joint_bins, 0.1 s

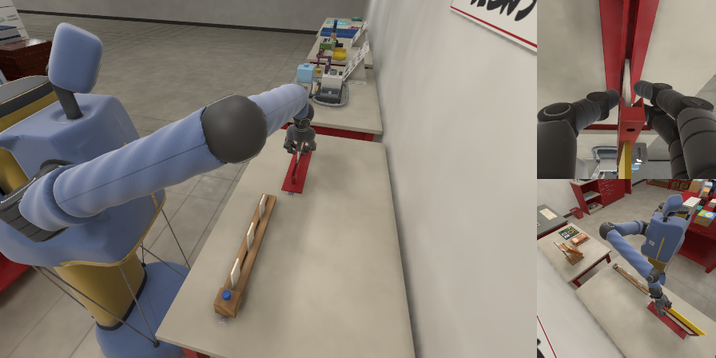R joints 119 3 -108 93 -39 23 21, 709 357 980, 2 50 -87, -99 11 5, 15, tips 0 -20 177, 15 18 178, -15 18 178. Torso joints 514. Camera 681 -655 1611, -8 78 -62, 99 12 2

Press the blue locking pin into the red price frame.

128 133 128 133 127 127 127 38 128 126 128 128 130 128 128 130 128 128
